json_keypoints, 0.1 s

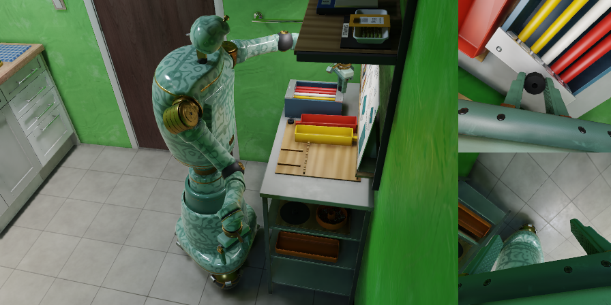R 322 -472 -3, 0 0 -100, -50 -86 0, 110. L 563 468 142, 0 0 -100, -57 82 0, 30. Base. Camera 712 -1287 1255, -31 69 -65, 94 33 -10
{"right": {"points": [321.4, -472.4, 116.9, 354.2, -415.9, -2.9, 288.9, -528.3, -3.3]}, "left": {"points": [562.9, 468.0, 262.0, 548.4, 488.7, 142.0, 576.8, 447.2, 142.0]}, "base": [0.0, 0.0, 0.000]}

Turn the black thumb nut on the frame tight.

{"right": {"points": [321.4, -472.4, 116.9, 354.2, -415.9, -2.9, 288.9, -528.2, -3.3]}, "left": {"points": [563.3, 468.3, 262.5, 541.0, 490.2, 142.5, 585.0, 446.1, 142.5]}, "base": [-0.1, -0.1, 0.000]}
